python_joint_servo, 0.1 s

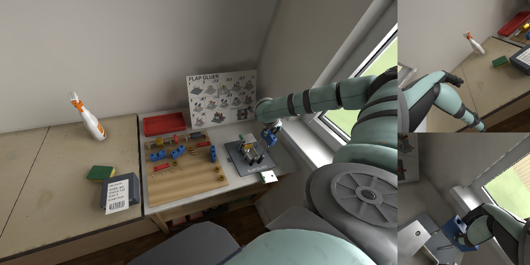R joints 77 94 -109 107 86 -87 163, 356 -554 866, -4 0 -100, -11 -99 1, 15, tips 12 25 104, 17 53 105, 2 52 106. L joints 36 136 -51 141 81 -25 59, 338 395 1030, -1 0 -100, -100 0 1, 81, tips 13 10 103, 18 -89 104, 3 -90 105. Torso joints 262. Base. Head -27 44. Camera 119 -38 1385, 56 -33 -76, -46 -89 5
right.servo_j([1.345, 1.646, -1.900, 1.859, 1.499, -1.526, 2.847])
right.gripper.move(0.015)
right.move_thumb(0.012, 0.025, 0.104)
right.move_index(0.017, 0.053, 0.105)
right.move_middle(0.002, 0.052, 0.106)
left.servo_j([0.630, 2.378, -0.898, 2.453, 1.421, -0.435, 1.028])
left.gripper.move(0.081)
left.move_thumb(0.013, 0.010, 0.103)
left.move_index(0.018, -0.089, 0.104)
left.move_middle(0.003, -0.090, 0.105)
torso.move(0.262)
base.move(0.000, 0.000, 0.000)
head.move(-0.477, 0.771)

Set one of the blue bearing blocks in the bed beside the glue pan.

right.servo_j([1.333, 1.634, -1.902, 1.850, 1.488, -1.513, 2.853])
right.gripper.move(0.000)
right.move_thumb(0.012, 0.042, 0.098)
right.move_index(0.017, 0.042, 0.101)
right.move_middle(0.003, 0.044, 0.102)
left.servo_j([0.630, 2.378, -0.899, 2.453, 1.421, -0.434, 1.027])
